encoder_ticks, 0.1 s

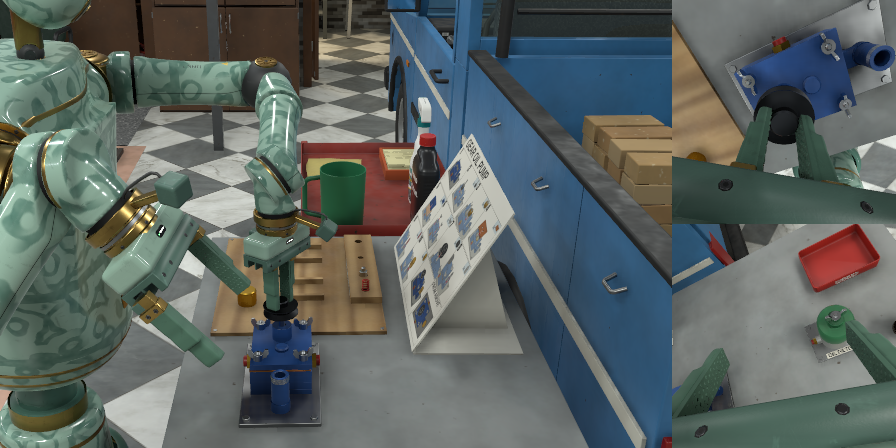R joints -5 61 53 141 120 -127 -98, 352 -431 345, 68 -2 -73, -15 -98 -12, 110. L joints 95 11 -104 102 -122 92 28, 393 -5 129, 2 0 -100, -59 -81 -2, 25. Torso joints 380. Base. Camera 438 -1152 763, 3 91 -40, 100 -3 1
1992,2741,2651,3649,3415,608,930,110,3127,2177,870,3207,663,3094,2365,25,380,0,0,2048

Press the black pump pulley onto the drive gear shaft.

1992,2741,2651,3649,3415,607,929,110,3120,2179,868,3207,658,3087,2369,0,381,0,0,2048
